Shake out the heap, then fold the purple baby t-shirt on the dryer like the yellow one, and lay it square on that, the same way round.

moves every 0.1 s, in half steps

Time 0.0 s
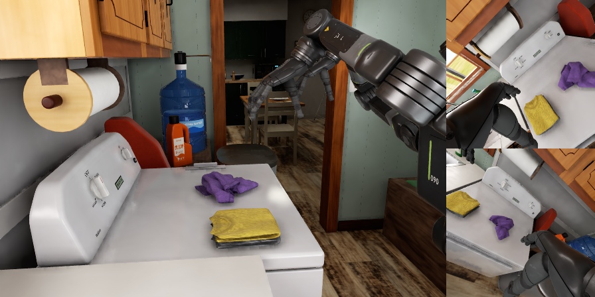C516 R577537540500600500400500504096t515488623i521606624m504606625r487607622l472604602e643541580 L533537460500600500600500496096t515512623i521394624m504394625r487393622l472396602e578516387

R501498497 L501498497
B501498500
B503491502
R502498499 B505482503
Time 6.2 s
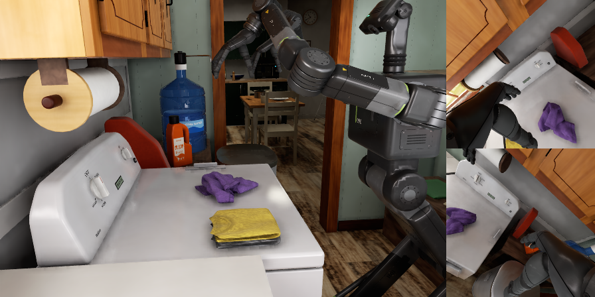C516 R543516609500600500400500493095t515492624i521601625m504602625r488602622l472601604e595526653 L508516526500600500600500505095t515508624i521399625m504398625r488398622l472399604e555512467

R492526469500490500500t500511501i500488501m500488500r500488500e514504507 L501524484500510500500t500488501i500512501m500512500r500512500l500507504e500506464
R490534461500488500500t500512500i500488500m500488500r500488500l500496502 L499532480500512500500t500488500i500512500m500512500r500512500l500504502e501508456
R489542453500484500500t500504500i500498500m500499500r500495500l501495503 L499538478502512500500t500495500i500502500m500501500r500506500l501505503e501512452
R487548451500482500500t500516500i500493500m500496500r500495500l501493503 L499544476502514500500t500483500i500508500m500504500r500505500l501507503e501514452
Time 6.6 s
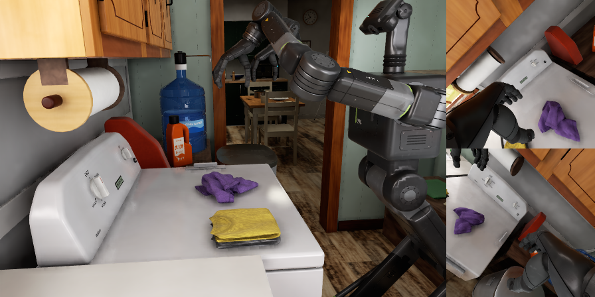C516 R541525601501600500402501483072t515504624i521590626m504592625r488590622l472593608e596528654 L508523522500600500600500496071t515495624i521410626m504409625r488411622l472406608e555514458

R485548451500482502500t500504500i500497500m500496500 L499544476500516500500t500497500i500503500m500504500l500504502e503516452
R485550449500482502500t500511500i500495500l500497501 L499544476500516500500t500490500i500505500l500503501e503524454
R487550447500484500500t500496500i500500499 L499546476500516500500t500505500i500499500l500501500
R487550447498484500500i500501500m500499500 L499544476500516500500
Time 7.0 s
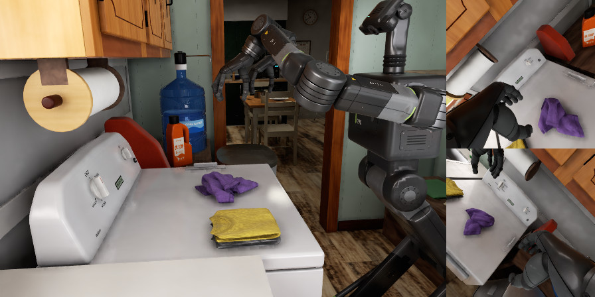C516 R537536590501600500404501470060t515511625i521585625m504587625r488587622l473589609e594531653 L507533518500600500599500484060t515489625i521414626m504413625r488413622l473413610e556520448

R485548449498482500500 L499544476500516500500
R485550449500482500500 L499544476500516500500l499498499
R487550449500482502500 L499544476502516500500
R487548449500482502500 L500544474502516500500l499498499
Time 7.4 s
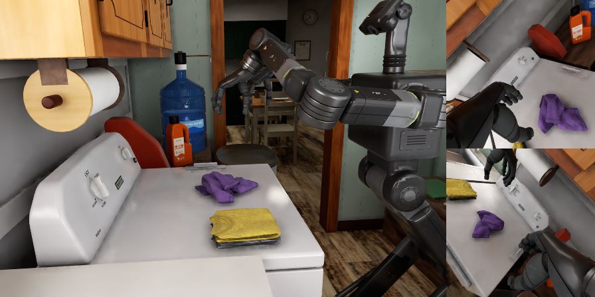C516 R534547580500600500409500458064t515507625i521587626m504587625r488587622l473589609e590534652 L506544513500600500596500472064t515493625i521414626m504413625r488413622l473415610e557528440

R485548449500484500500 L500544474500516500500
R485548447500484500500 L499544476500516500500l500498499
R487548449500482502500 L499546476500514500500
R487550449500482502500 L499546476500514500500
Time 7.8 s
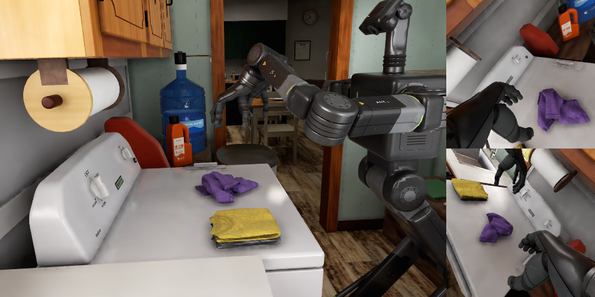C516 R530558569500600500416500446064t515507625i521587626m504587625r488587622l473589609e583538648 L506554508500600500592500462064t515493625i521414626m504413625r488413622l474417611e559536434

R487550449500482500500 L499544476500516500500
R485550449500482500500 L499542476500516500500
R485548449500484500500 L499544476500516500500
R485548451500484502500 L499544476502516500500
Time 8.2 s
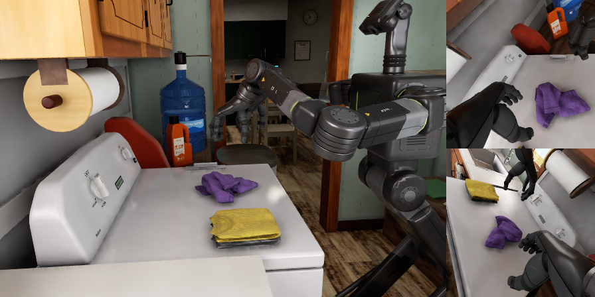C516 R526569558501600500423501436064t515507625i521587626m504587625r488587622l473589609e577543643 L505564503500600500587500451064t515493625i521414626m504413625r488413622l474417611e562543428

R487548451500482502500 L501544476502516500500
R487550449500482500500 L501544476500514502500
R485548449500484500500 L499544476500514502500
R487548451498484500500 L499544478500516500500
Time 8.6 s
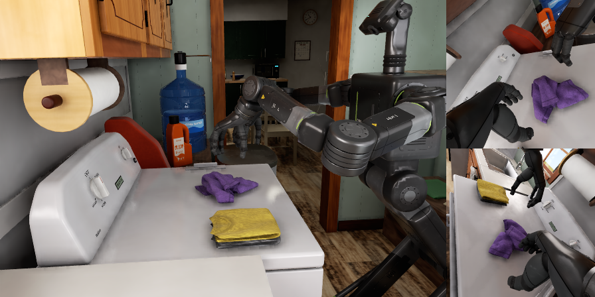C516 R523580548500600500432501427064t515507625i521587626m504587625r488587622l473589609e570549636 L504574498500600500581500441064t515493625i521414626m504413625r488413622l474417611e566550423

R489544455498484502500 L499540480500514500500
R488540459500486502500 L499536482500512500500
R492530467500488502500 L501528484500510500500
R495520478500492500500 L501518488500508500500
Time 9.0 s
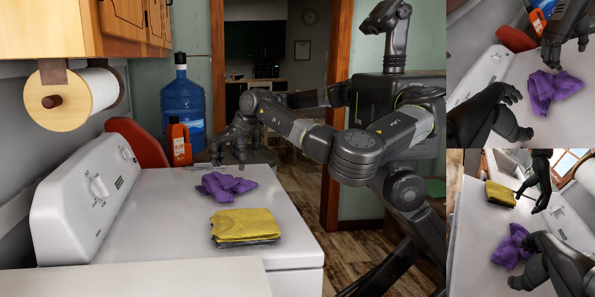C516 R520588540500600500440500420064t515507625i521587626m504587625r488587622l473589609e566554630 L504581495500600500576500435064t515493625i521414626m504413625r488413622l474417611e569554420

R499510490 L502508494
hold
hold
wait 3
R502496500 L502496500
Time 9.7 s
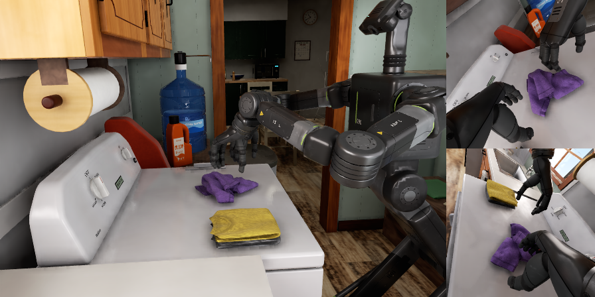C516 R520589539500600500440500420064t515507625i521587626m504587625r488587622l473589609e565555629 L504582494500600500575500434064t515493625i521414626m504413625r488413622l474417611e569555419

hold
hold
hold
R504502494
R507510490
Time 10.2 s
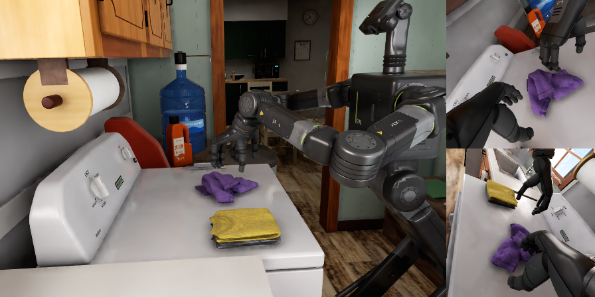C516 R520590539500600500440500420064t515507625i521587626m504587625r488587622l473589609e565555629 L504582494500600500575500434064t515493625i521414626m504413625r488413622l474417611e569555419

R509518485500498500500
R509524483
R507530482
R507534482
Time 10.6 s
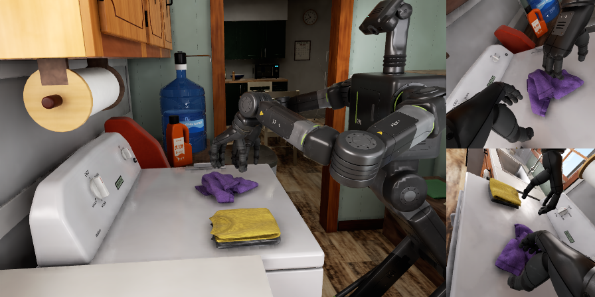C516 R522596535500600500441500419064t515507625i521587626m504587625r488587622l473589609e564558627 L504582494500600500575500434064t515493625i521414626m504413625r488413622l474417611e569555419

R507536486500498500500
R507534490e500508496
R504536496e504510498
R502536498
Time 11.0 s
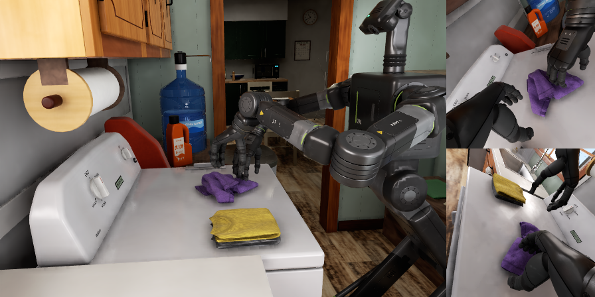C516 R522604533500600500442500419064t515507625i521587626m504587625r488587622l473589609e564561626 L504582494500600500575500434064t515493625i521414626m504413625r488413622l474417611e569554419

R502534500
R502532500
R502524500
R502518500
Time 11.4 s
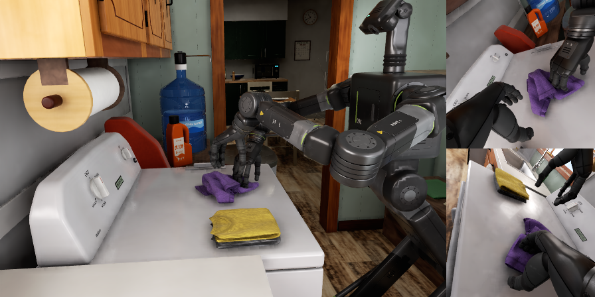C516 R522610533500600500442500419064t515507625i521587626m504587625r488587622l473589609e566565626 L504582494500600500575500434064t515493625i521414626m504413625r488413622l474417611e569554419

R502508500
hold
hold
Rt500502500i500498500m500497500r500497500l500498500
Rt500504500i500496500m500495500r500495500l500495500
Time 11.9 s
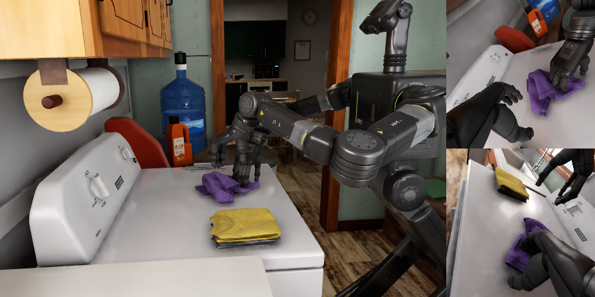C516 R522611533500600500442500419062t515508625i521586626m504585625r488586622l473587609e566565626 L504582494500600500575500434064t515493625i521414626m504413625r488413622l474417611e569554419

Rm500495500r500495500
Rt500504500i500496500m500495501r500495500l500496500
Rt500504500i500495500m500495501r500495500l500496500
Rt500504500m500495500r500495500l500496500
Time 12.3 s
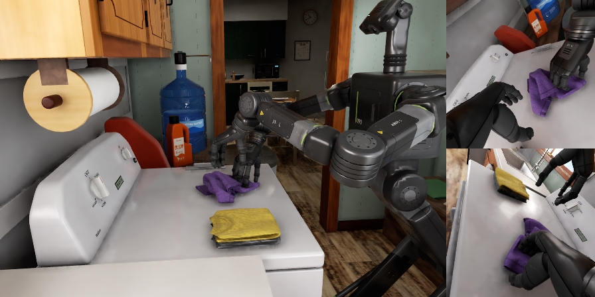C516 R522611533500600500442499419051t515513625i521580626m504579626r488580621l473581609e566565626 L504582494500600500575500434064t515493625i521414626m504413625r488413622l474417611e569554419

Rt500504500i500495500m500495500r500495500l500496500
Rt500504500i500495500m500495500r500495500l500496500
Rt500504500i500494500m500495500r500495500l500496500
Rt500505500i500494500m500495500r500495500l500496500
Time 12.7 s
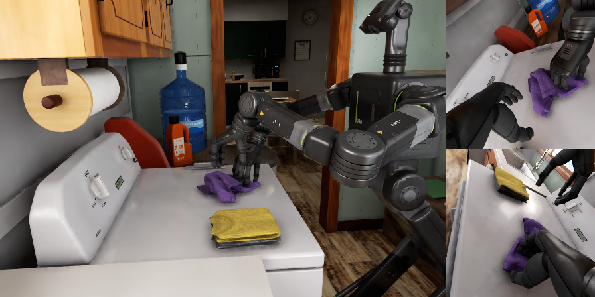C516 R522611533500600500442500419040t515518625i521573626m504573625r488574621l472576609e566565626 L504582494500600500575500434064t515493625i521414626m504413625r488413622l474417611e569554419

Rt500505500i500494500m500495500r500495500l500496500
Rt500505500i500494500m500496501r500495500l500495500
Rt500505500i500494500m500496501r500495500l500495500
R502500500500500500500t500505500i500494500m500495501r500495500l500495500
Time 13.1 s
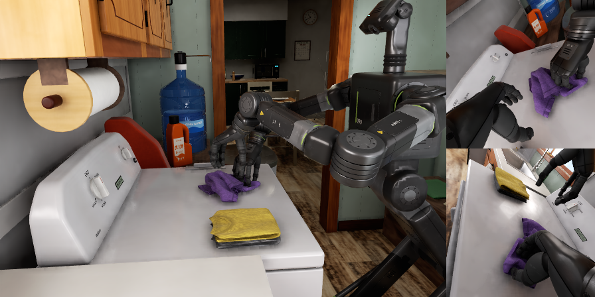C516 R522611533500600500442500419027t515524625i521566626m504566625r488568621l472570609e566565626 L504582494500600500575500434064t515493625i521414626m504413625r488413622l474417611e569554419

Rt500506500i500494500m500495500r500495500l500495500
R504502502t500506500i500493500m500495500r500495500l500495500
Rt500506500i500493500m500495500r500496500l500495500
Rt500506499i500493499m500495500r500496500l500495500
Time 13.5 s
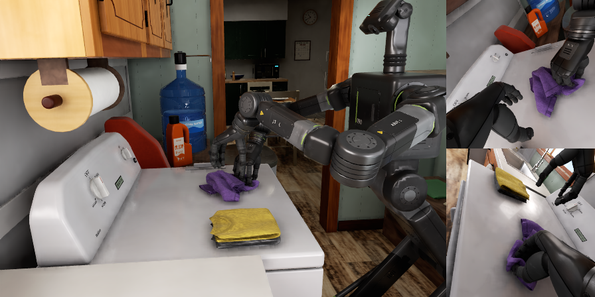C516 R522611533499600500442499419014t515530625i521559626m504560625r488563621l472564609e566565626 L504582494500600500575500434064t515493625i521414626m504413625r488413622l474417611e569554419

Rt500506499i500493499m500495500r500496500l500494500
Rt500505500i500494500m500495501r500496500l500494500
Ri500495500m500496500r500496500l500494500
Rt499504500i500494498m500495500r500496500l500494500
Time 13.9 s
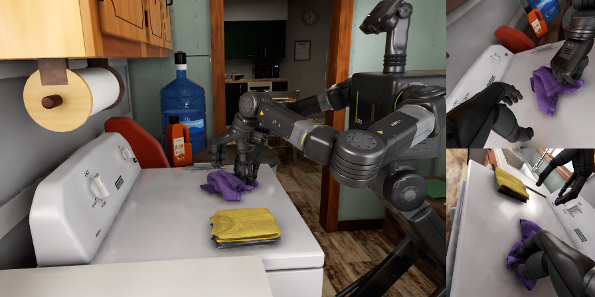C516 R522611533499600500442499419003t515535625i521552626m504554625r488557621l472556609e566565626 L504582494500600500575500434064t515493625i521414626m504413625r488413622l474417611e569554419

Rt500507499m500495500r500496500l501494500
Rt500503499m500495500r500496500l501494500
Rt500504499i500499500r500495500
Rt501518494i499492497m500496498r500493500
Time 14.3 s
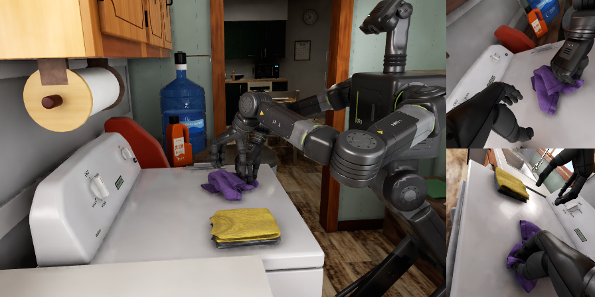C516 R522611533499600500442499419002t515534625i522552626m504550626r488551621l473549610e566565626 L504582494500600500575500434064t515493625i521414626m504413625r488413622l474417611e569554419

Rt503531487i498485493m501494496
Rt505540480i497479490m501491494
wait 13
R502502500
hold
hold
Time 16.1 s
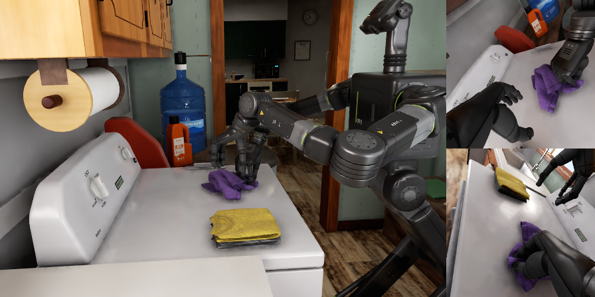C516 R522611533499600500442499419000t515537625i522551626m503551625r488547621l473549610e566565626 L504582494500600500575500434064t515493625i521414626m504413625r488413622l474417611e569554419

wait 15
R500494502
R500486502
R496474502
R496462500
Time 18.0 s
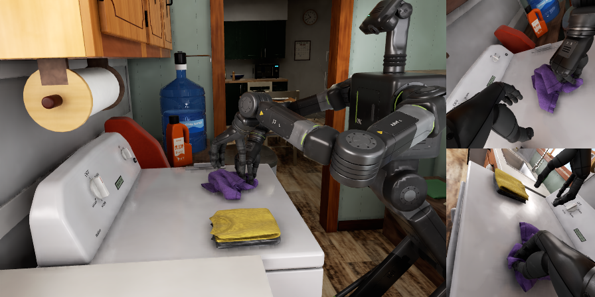C516 R522608533500600500442500419000t516537625i522551626m503551625r488547621l473549610e566564626 L504582494500600500575500434064t515493625i521414626m504413625r488413622l474417611e569554419

R494454500
R494450500
R492450502498500502500
R492452502
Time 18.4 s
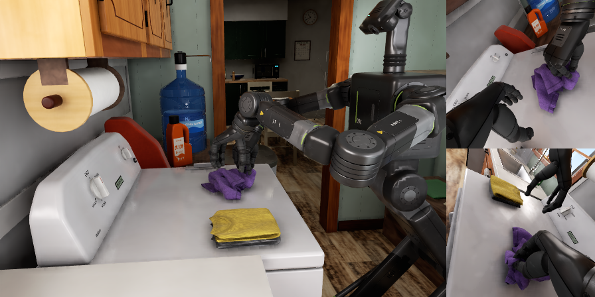C516 R520599533499600499442499419000t516538625i522552626m503550625r488547621l473549610e564560626 L504582494500600500575500434064t515493625i521414626m504413625r488413622l474417611e569554419

R492452504496500502500
R490450503
R490450503496500504500
R490450501
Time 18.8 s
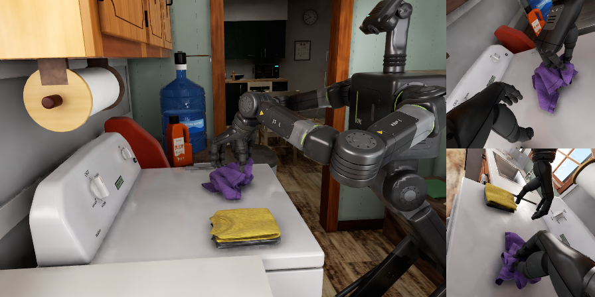C516 R517588534498600496442496419000t516538625i522552626m503550625r488547621l473549610e563556626 L504582494500600500575500434064t515493625i521414626m504413625r488413622l474417611e569554419

R490452503498500502500
R490452503496500502500e494476502
R490456503496500504500
R490462503
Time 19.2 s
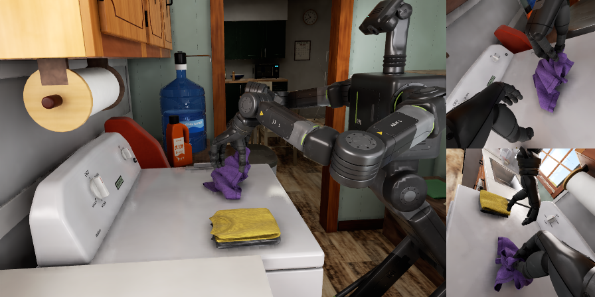C516 R515579534496600494442493419000t516538625i522552626m503550625r488547621l473549610e562552626 L504582494500600500575500434064t515493625i521414626m504413625r488413622l474417611e569555419

R492468504498500502500
R496476502
R500488502
hold
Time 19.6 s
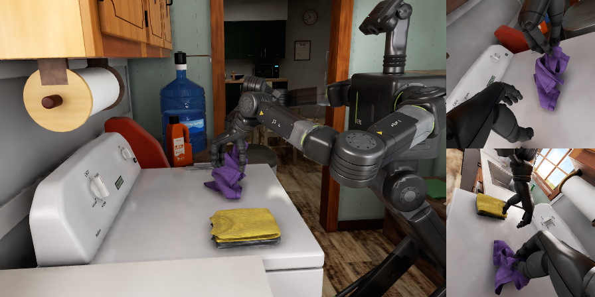C516 R513574535495600493442491419000t516538625i522552626m503550625r488547621l473549610e561550626 L504582494500600500575500434064t515493625i521414626m504413625r488413622l474417611e569555419

R502498500
hold
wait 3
R498486500498498502500
R494472498
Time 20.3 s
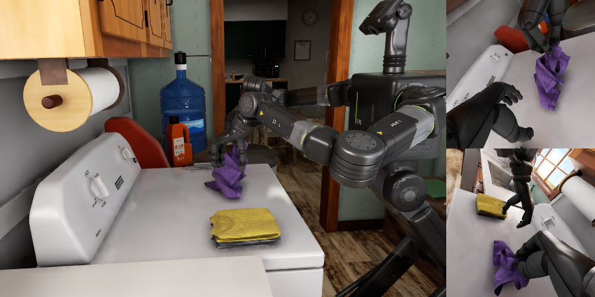C516 R513573535495600492442491419000t516538625i522552626m503550625r488547621l473549610e561550626 L504582494500600500575500434064t515493625i521414626m504413625r488413622l474417611e569555419

R492456498496498504500
R490446497494496504500
R488436497492496506500
R488430497492496506500
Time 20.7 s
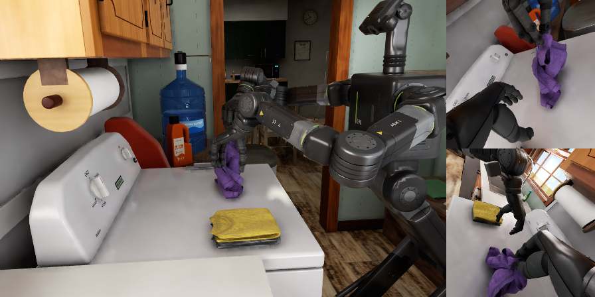C516 R510563534492599488445486418000t516538625i522552626m503550625r488547621l473549610e560546625 L504582494500600500575500434064t515493625i521414626m504413625r488413622l474417611e569555419

R490426497492496506500
R490426497492496506500
R494426498492496507500e494470494
R496426500492496507500
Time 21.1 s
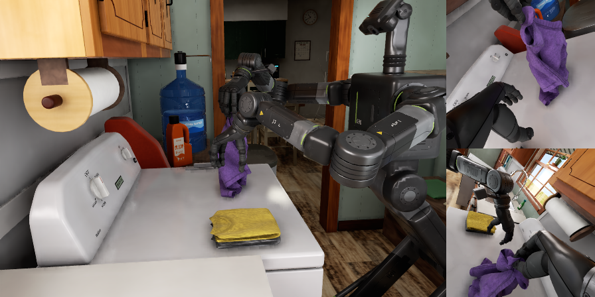C516 R507547533488598482448478418000t516538625i522552626m503550625r488547621l473549610e558541623 L504582494500600500575500434064t515493625i521414626m504413625r488413622l474417611e569555419

R500424502490496505500
R502428500490496505500
R502426500490494505500
R502426502490494505500
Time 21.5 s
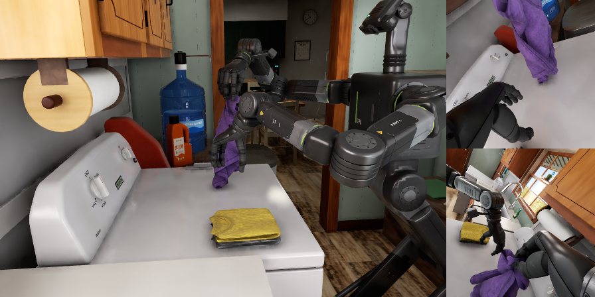C516 R507532533485595474452470418000t516538625i522552626m503550625r488547621l473549610e557536622 L504582494500600500575500434064t515493625i521414626m504413625r488413622l474417611e569554419

R504426502490494507500
R504426502490494507500
R504432502490494505500
R504440500492494504500e498474494
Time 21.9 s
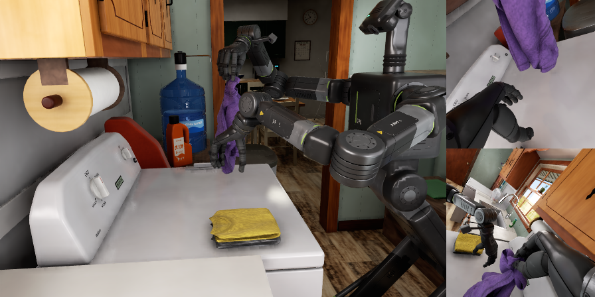C516 R507517534482592466457461418000t516538625i522552626m503550625r488547621l473549610e556531620 L504582494500600500575500434064t515493625i521414626m504413625r488413622l474417611e569554419

R502452500494496504500e498476494
R502466500496498504500
R502482500
R504492500
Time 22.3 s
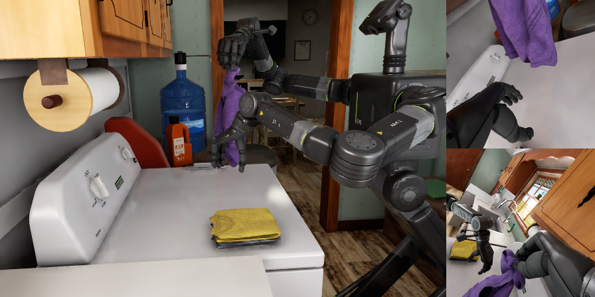C516 R507509533481591462460458419000t516538625i522552626m503550625r488547621l473549610e556528619 L504582494500600500575500434064t515493625i521414626m504413625r488413622l474417611e569555419

hold
hold
hold
hold
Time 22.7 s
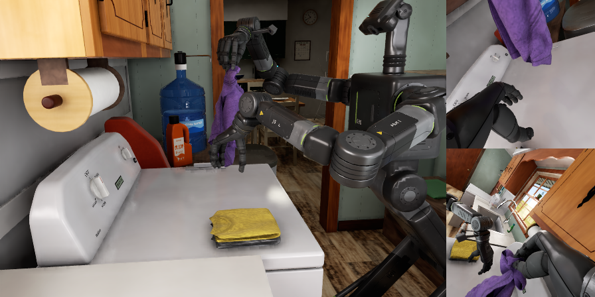C516 R507509534481591462460458419000t516538625i522552626m503550625r488547621l473549610e556528619 L504582494500600500575500434064t515493625i521414626m504413625r488413622l474417611e569555419

hold
hold
hold
hold
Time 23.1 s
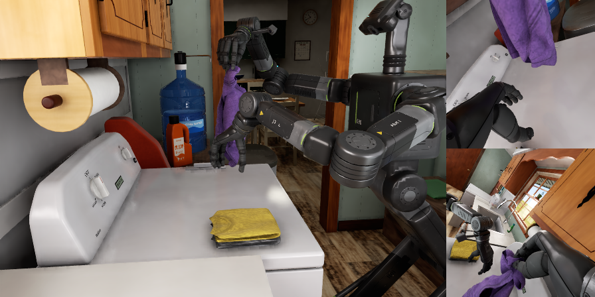C516 R507509534481591462460458419000t516539625i522552626m503550625r488547621l473549610e556528619 L504582494500600500575500434064t515493625i521414626m504413625r488413622l474417611e569555419

hold
hold
hold
hold
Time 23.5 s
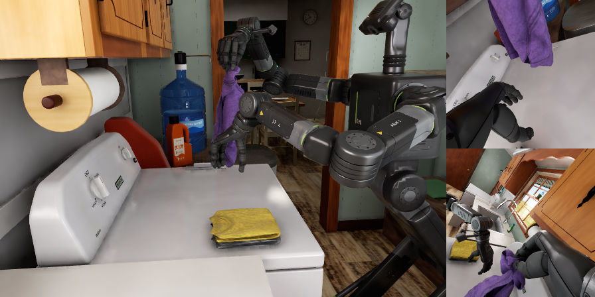C516 R507509534481591462460458419000t516539625i522552626m503550625r488547621l473549610e556528619 L504582494500600500575500434064t515493625i521414626m504413625r488413622l474417611e569555419

hold
hold
hold
hold
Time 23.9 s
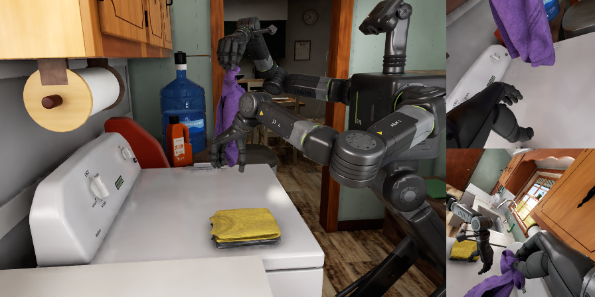C516 R507509534481591462460458419000t516539625i522552626m503550625r488547621l473549610e556528619 L504582494500600500575500434064t515493625i521414626m504413625r488413622l474417611e569555419

hold
hold
hold
hold
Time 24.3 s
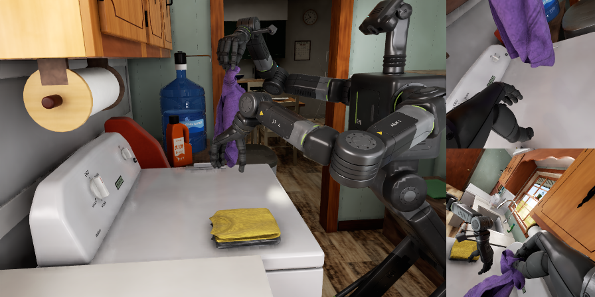C516 R507509534481591462460458419000t516539625i522552626m503550625r488547621l473549610e556528619 L504582494500600500575500434064t515493625i521414626m504413625r488413622l474417611e569555419

hold
hold
hold
R502498500500504500500 L506492498504496500500t500498500i500502500m500502500r500502500l498495498
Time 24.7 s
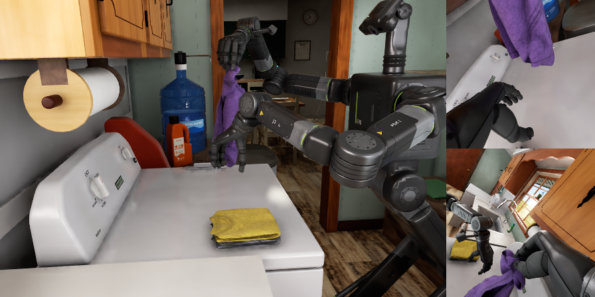C516 R507509534481591462460458419000t516539625i522552626m503550625r488547621l473549610e556528619 L504582494500600500575500434064t515493625i521414626m504413625r488413622l474417611e569555419

R500498502500510498500 L510488499506494500500t500495500l498496498
R498496502500516498500 L512482497510490499500t500499500i500501500l499494498
R498496502500520498500 L514478497514488499500t500495500i500502500m500502500l499497498
R498498504500524498500 L516474497516484499500t500501500i500501500m500501500
